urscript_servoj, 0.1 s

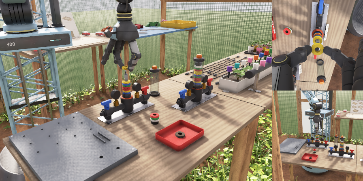R joints 5 46 54 107 -47 53 -128, 587 357 196, 0 -1 -100, -94 -34 0, 27, tips 0 -27 175, 30 108 170, 0 24 178, -30 95 176. Torso joints 520. Camera 1447 -19 459, -83 41 -37, 45 89 -2
servoj([0.0795, 0.8015, 0.9355, 1.8654, -0.8219, 0.9233, -2.2270])
rq_move(210)
set_thumb([0.000, -0.027, 0.175])
set_index([0.030, 0.108, 0.170])
set_middle([0.000, 0.024, 0.178])
set_ring([-0.030, 0.095, 0.176])
set_torso([0.520])

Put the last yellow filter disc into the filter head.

servoj([0.0675, 0.8176, 0.9162, 1.8700, -0.8395, 0.9030, -2.2142])
rq_move(235)
set_thumb([0.000, -0.019, 0.173])
set_middle([0.000, 0.012, 0.174])
